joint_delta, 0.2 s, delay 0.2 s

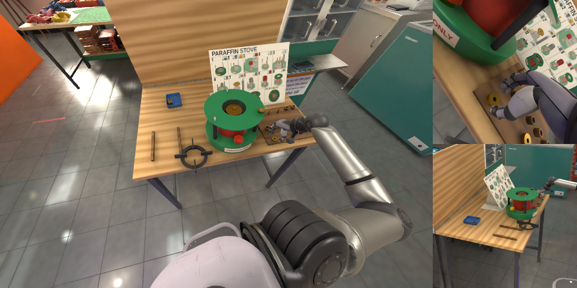R joints 141 118 46 107 -104 -62 -9, 396 -442 32, 0 0 -100, 100 8 0, 37, tips 13 15 105, 20 64 105, 5 64 105, -8 34 55. Torso joints 708. Base. Head -22 55. Camera 116 -30 562, 53 -21 -82, -38 -93 0

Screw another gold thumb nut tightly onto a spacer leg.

R495504474492493531495485t500507500i500493500m500491500r500500500 B500500500 E500500
